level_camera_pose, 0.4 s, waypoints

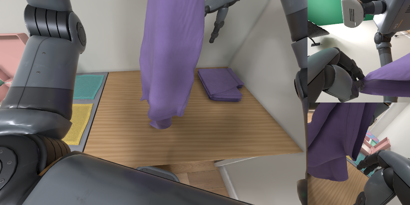R 175 153 430, -17 98 -3, -98 -18 -13, 90, tips 17 -7 123, 28 100 125, 6 100 124, -17 100 121. L 28 -116 274, 81 57 11, -14 0 99, 0, tips 18 -46 120, 25 -60 125, 6 -57 125, -13 -51 121. Base. Head 14 52. Camera 520, 0 79 61, 100 0 0
R544538358483598497402482487090t500500500i500500500m500500500r500500500 L507471318581557511486500599000t500500500i500500500m500500500r500500500 B500500500 E500500

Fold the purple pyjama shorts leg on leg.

R538538358484597481401484500088t500502500i500499500m500499500r500499500 L507471319581557512486500599000t504473485i498526488m500513494
